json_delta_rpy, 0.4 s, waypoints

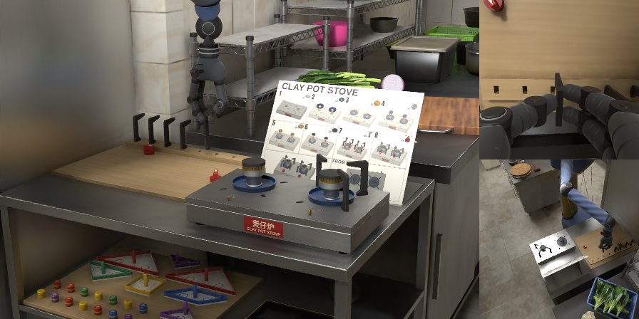R 813 -730 933, 3 4 -100, 53 85 4, 3, tips 0 -13 176, 15 12 178, -15 13 177. Base. Camera -1322 -910 1450, 96 4 -29, 4 -100 -2

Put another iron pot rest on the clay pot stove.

{"arm": {"position": {"x": -130.9, "y": -64.5, "z": 34.7}, "rotation": {"roll": 0.7, "pitch": 0.4, "yaw": -9.4}, "grip": 0.00, "thumb": {"thumb_x": 0.0, "thumb_y": 13.8, "thumb_z": -5.9}, "index": {"index_x": 0.0, "index_y": -10.8, "index_z": -4.7}, "middle": {"middle_x": 0.0, "middle_y": -10.7, "middle_z": -4.0}}, "base": {"forward": 0.1, "left": 0.0, "turn_left": 0.1}}
